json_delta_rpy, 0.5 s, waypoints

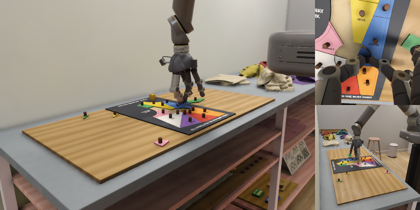R 613 -28 61, 1 -4 -100, 22 -97 4, 6, tips 0 -16 175, 30 98 176, 0 12 178, -30 98 175. Base. Camera -153 671 315, 77 -58 -26, -60 -80 -3

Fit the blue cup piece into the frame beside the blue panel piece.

{"arm": {"position": {"x": -0.8, "y": 0.0, "z": -11.9}, "rotation": {"roll": -0.1, "pitch": -0.1, "yaw": 0.3}, "grip": 0.00, "thumb": {"thumb_x": 0.0, "thumb_y": 8.1, "thumb_z": -3.0}, "index": {"index_x": 0.0, "index_y": -0.1, "index_z": 0.1}, "middle": {"middle_x": 0.0, "middle_y": -13.8, "middle_z": -6.2}, "ring": {"ring_x": 0.0, "ring_y": -0.1, "ring_z": 0.1}}}
